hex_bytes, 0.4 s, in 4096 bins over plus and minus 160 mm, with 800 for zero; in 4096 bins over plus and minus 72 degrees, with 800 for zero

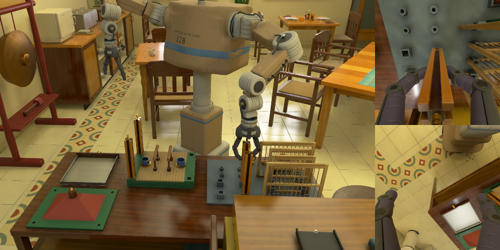R -376 525 1547, 0 100 1, 78 1 -62, 126, tips 0 -74 146, 0 74 147. L 224 700 1051, 0 100 0, 100 0 -6, 22, tips 0 19 146, 0 -20 147. Base. Camera 854, 0 47 88, 100 1 0

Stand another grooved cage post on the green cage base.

8008008008008008000008008008008008008008037F7710800800800F5C8007D07E38008407E2800800800
